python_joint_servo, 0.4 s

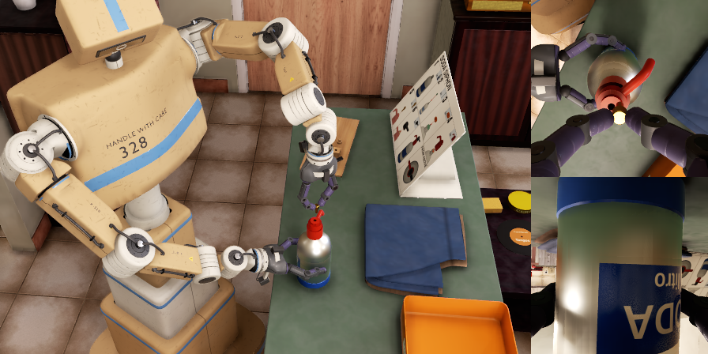R joints 50 -2 -105 51 16 -2 -24, 483 133 81, 51 79 -34, -84 54 1, 79, tips 0 -49 145, 0 46 146. L joints 112 1 -121 61 -74 34 32, 480 146 269, -1 -1 -100, 44 90 -2, 8, tips 0 12 146, 0 -12 146. Torso joints 586. Base. Camera 1022 -728 1326, -45 57 -69, 80 60 -4
right.servo_j([0.874, -0.028, -1.834, 0.888, 0.273, -0.029, -0.411])
right.gripper.move(0.079)
right.move_thumb(0.000, -0.049, 0.145)
right.move_index(0.000, 0.046, 0.146)
left.servo_j([1.957, 0.023, -2.107, 1.058, -1.287, 0.598, 0.562])
left.gripper.move(0.008)
left.move_thumb(0.000, 0.012, 0.146)
left.move_index(0.000, -0.012, 0.146)
torso.move(0.586)
base.move(0.000, 0.000, 0.000)

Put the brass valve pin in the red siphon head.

right.servo_j([0.875, -0.027, -1.834, 0.890, 0.273, -0.030, -0.412])
right.gripper.move(0.064)
right.move_thumb(0.000, -0.008, 0.136)
right.move_index(0.000, -0.011, 0.125)
left.servo_j([1.935, -0.031, -2.130, 0.981, -1.270, 0.619, 0.545])
left.gripper.move(0.000)
left.move_thumb(0.000, 0.005, 0.142)
left.move_index(0.000, 0.001, 0.141)
